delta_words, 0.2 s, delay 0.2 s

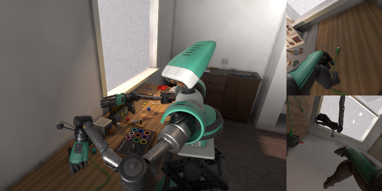R -249 468 896, -99 13 -7, 2 -35 -94, 96, tips 15 -12 123, 21 106 124, 4 106 125, -13 107 122, -28 104 102. L -307 607 540, -9 97 24, 3 -24 97, 11, tips 17 -28 107, 18 -66 108, 7 -44 74, -10 -40 66, -21 -39 59. Base. Camera 746, 0 41 91, 100 0 0

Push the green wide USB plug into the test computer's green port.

R right 0t500500500i500500500m500500500r500500500l500500500 L right 1 down 12 near 42 tipnear 3 ccw 24 tipright 5 open 1t500500500i500500500m500500500r500500500l500500500 B500500500
